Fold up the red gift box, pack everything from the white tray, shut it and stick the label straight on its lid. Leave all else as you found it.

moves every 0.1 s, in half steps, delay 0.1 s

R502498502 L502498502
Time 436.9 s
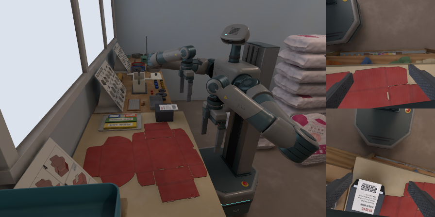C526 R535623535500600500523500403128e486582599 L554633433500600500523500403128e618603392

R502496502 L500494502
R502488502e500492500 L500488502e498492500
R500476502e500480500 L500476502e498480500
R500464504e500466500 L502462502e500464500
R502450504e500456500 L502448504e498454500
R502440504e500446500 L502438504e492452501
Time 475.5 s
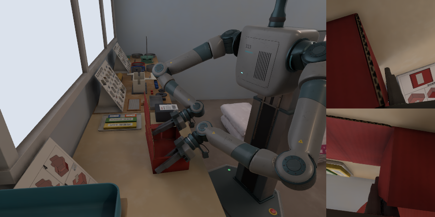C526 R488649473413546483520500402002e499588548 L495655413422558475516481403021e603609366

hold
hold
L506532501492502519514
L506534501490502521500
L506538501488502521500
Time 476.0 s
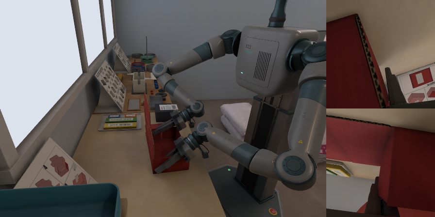C526 R488649473413546482520500402002e499588548 L495655413422557475516480403035e603609366

L508538499490500521486
hold
L510546499
hold
L510546501499500512500
L510534503502496504500e509512507
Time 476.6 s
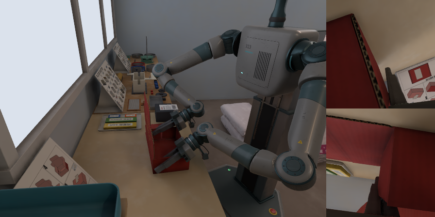C526 R488649473413546482520500402002e499588548 L494654412420553474516477404023e604610366

L510522503507494493500
L508518503506496496500
L502508504
hold
hold
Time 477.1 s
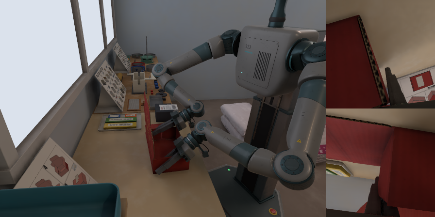C526 R488649473413546482520500402002e499588548 L495656413424560474517481403022e602609366

hold
R502512502502500498515
R502512502502500498507
hold
L502506502
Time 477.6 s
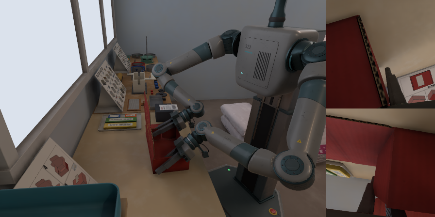C526 R488650473413546483520500402017e499588548 L495656413424560475517481403022e602609366

R504500502502500496500
R506472503503500484500
R510438505506502471500e476444522
R510408505507502459500e468416529
R511400509510502455500e466404531 L502506502496498504500
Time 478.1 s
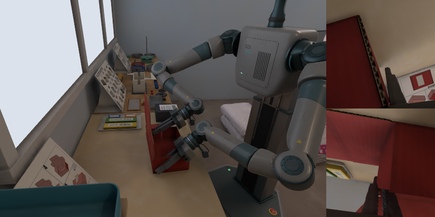C526 R489647473417553483520500402008e498585550 L495656413424559475517481403022e602609366

R504412526510502453500e472404552
R498434546510502451500
R484466576510502451500
R472492601510500451500
R466510617510500451500e527438654
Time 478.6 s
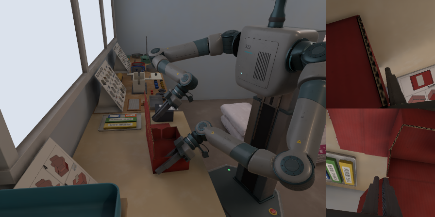C526 R489631480438578489518500402008e493567562 L495656413424559475517480403022e602609366

R462514624508500451500e539444649
R464520621508500451500e541446631
R466526617508500451500
R471548605508500453500
R476570592508502453500
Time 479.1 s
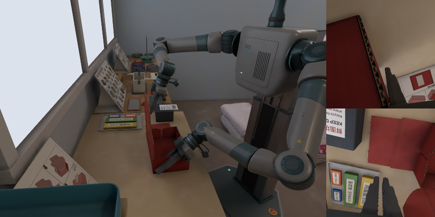C526 R482634504468595495519501402008e500555591 L495656413424559475517480403022e602609366

R482598574508502455500
R489612557509500459500
R495606535506500471500
R499588516
R502558504
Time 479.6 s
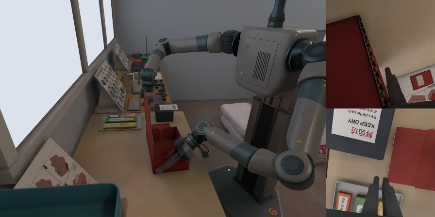C526 R478653519498600500518500402008e504559596 L495656413424559475517480403022e602609366

R502534500502500502500
R502516498
R503506494
R503500488
R504496482e491498483
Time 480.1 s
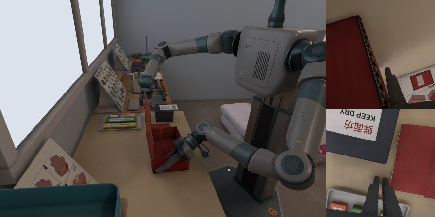C526 R478661519500600501518501402008e503563594 L495656413424559475517480403022e602609366

R505490484e491494485
R503484490498500500500
R503472490
R505460488496500498500
R504454482488500497500
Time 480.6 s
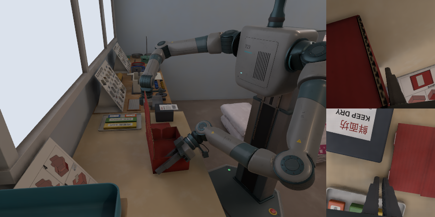C526 R478659518500600501518501402007e502562593 L495656413424559475517480403022e602609366

R506454475475500494500
R509460469461500493500
R511464465453500492500
R513470461451500490500
R512476455449500490500
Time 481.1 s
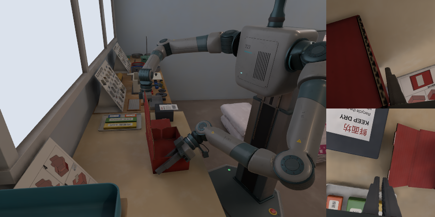C526 R478651514503599485518485403007e506560600 L495656413424559474517480403022e602609366

R514492449453500492500
R515508443459500493500
R515524437472502498500
R511522443482504503500e495522484
R509516459e493512485
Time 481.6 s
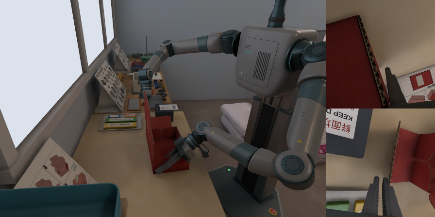C526 R480650505508590457517456412008e511563606 L495656413424559474517480403022e602609366

hold
hold
hold
hold
hold
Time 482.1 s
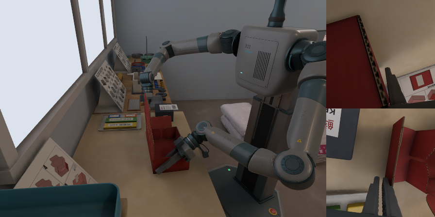C526 R481652501505589454516454413007e510564605 L495656413424559474517480403022e602608366

hold
hold
hold
R504486496497506514540
R505470490496514526500
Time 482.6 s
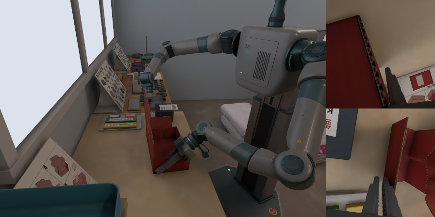C526 R481652500505588454516453413008e510564605 L495656413424559474517480403022e602609366

R509454469493518535500
R514444447493518535500
R516446424492514527500
R519456412496510518500
R518472408497506510500
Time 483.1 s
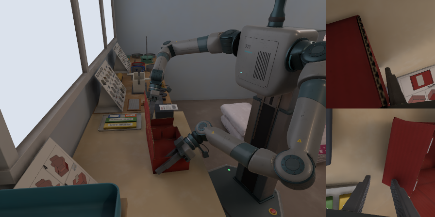C526 R482645494483586451516454413047e511564607 L495656413424559475517480403022e603608366

R520484406e459526423
R519494410498502504500e461526419
R519500414500502506500
R515510435509504515500
R510518455518508525500
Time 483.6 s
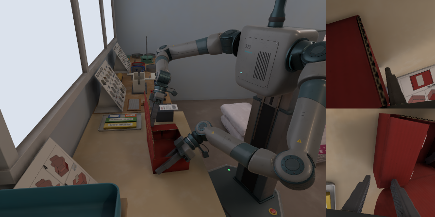C526 R486641474475583451516453413048e503571589 L495656413424559475517480403022e602609366

R506526477527510532500
R503530488531510534500
R500530496533510535500
R498528500533508535500
R498530502531508538500e492536406
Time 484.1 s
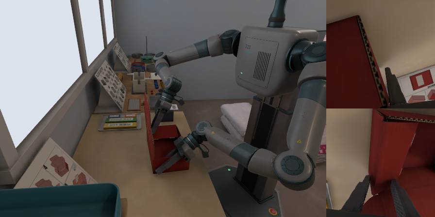C526 R487646469457584466518471406048e500578575 L495656413424559475517480403022e602609366

R497530506531506538500e497534410
R495528512531504538500e499532416
R491526517533502537500e502530424
R488524519531502538500
R486520521527500538500
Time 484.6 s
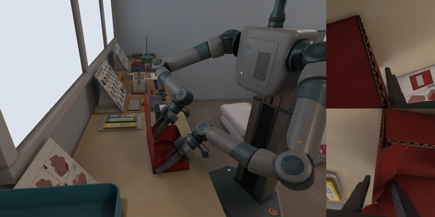C526 R486652470436575485519497402048e499585558 L495656413424559474517480403022e602609366

R491514517518500529500
hold
R497506508
hold
hold
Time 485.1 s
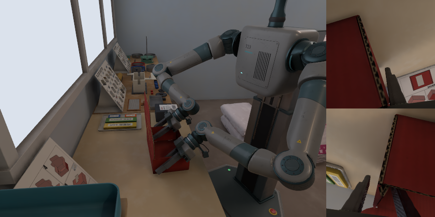C526 R485654472423563493519512402048e500589551 L495656413424559474517480403022e602609366

hold
hold
R498502504502502500467
hold
R497500506502502500500
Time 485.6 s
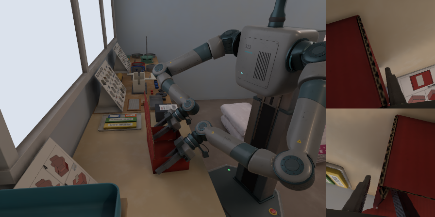C526 R485654472423564493519512403032e500590550 L495656413424559475517481403022e602609366

hold
hold
hold
hold
R498504504504502506500
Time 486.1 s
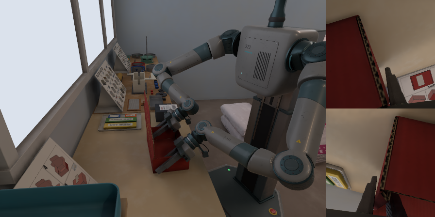C526 R485655473424564492519511403018e500589552 L495656413424559475517480403022e602609366

R498512504505502512500
R499518506505500518500
R501520508508500519500
R501524508512500519500
R501526510514500521500
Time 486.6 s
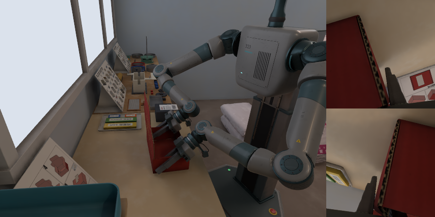C526 R484655473420560492519513403018e501591551 L495656413424559474517480404022e602609366

R501526508510498521500e512522471
hold
hold
hold
hold
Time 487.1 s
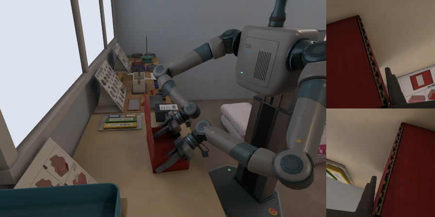C526 R484656474419558495519518404020e501590548 L495656413424559474517480404022e602609366

hold
R503526508504498522515
R503528508506498526500
R503530508506498526493
R503530510504498526500
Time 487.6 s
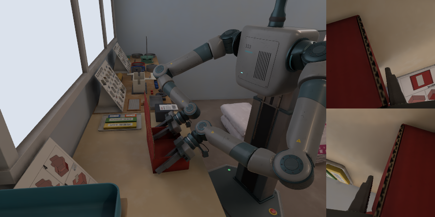C526 R484656474418557495520520404035e501591548 L495656413424559474517480404022e602609366

R503530508502500526500
hold
hold
R503528508500500526500
R501516508501502514500
